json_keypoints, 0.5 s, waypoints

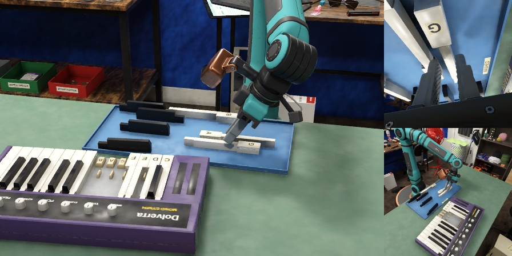R 507 37 42, 7 -52 -85, 99 13 0, 20. Camera 1556 345 660, -82 -31 -48, -35 94 -1
{"arm": {"points": [499.1, 99.9, 143.8, 487.4, 34.3, 42.0, 527.0, 39.6, 41.9]}}

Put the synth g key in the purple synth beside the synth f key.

{"arm": {"points": [500.4, 92.7, 132.1, 498.5, 28.3, 30.4, 518.3, 31.0, 30.3]}}
